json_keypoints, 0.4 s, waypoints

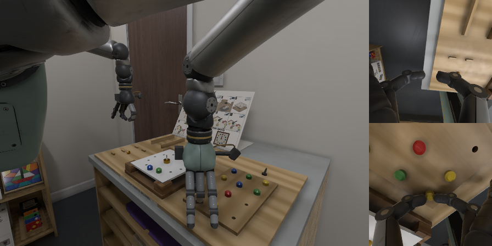R 395 -200 26, -1 0 -100, -70 -71 1, 11, tips 0 -16 129, 23 102 129, 0 13 130, -23 102 129. L 485 324 126, 0 -1 -100, 7 -100 1, 18, tips 0 19 129, 23 -103 129, 0 -17 130, -23 -102 129. Base. Camera 93 -452 303, 69 69 -22, 71 -71 0
{"right": {"points": [395.2, -199.0, 145.6, 405.4, -188.4, 25.5, 383.6, -210.7, 25.7], "thumb": [0.0, -16.0, 128.6], "index": [23.0, 102.3, 129.2], "middle": [0.0, 12.9, 130.1], "ring": [-23.0, 102.3, 129.1]}, "left": {"points": [485.2, 324.7, 246.2, 486.1, 305.0, 126.3, 483.6, 342.9, 126.1], "thumb": [0.0, 19.1, 129.0], "index": [23.0, -102.6, 129.0], "middle": [0.0, -16.6, 130.2], "ring": [-23.0, -102.3, 129.3]}, "base": [0.0, 0.0, 0.000]}

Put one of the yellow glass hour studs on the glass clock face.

{"right": {"points": [396.3, -199.8, 151.5, 402.5, -193.0, 31.4, 388.5, -207.3, 31.6], "thumb": [0.0, -13.4, 127.0], "index": [23.0, 93.3, 137.1], "middle": [0.0, 8.3, 127.6], "ring": [-23.0, 92.6, 137.2]}, "left": {"points": [486.0, 324.7, 245.9, 486.8, 305.0, 126.1, 484.3, 342.8, 125.8], "thumb": [0.0, 19.0, 129.0], "index": [23.0, -102.7, 128.9], "middle": [0.0, -16.1, 130.4], "ring": [-23.0, -102.9, 128.7]}, "base": [-0.1, 0.1, 0.000]}
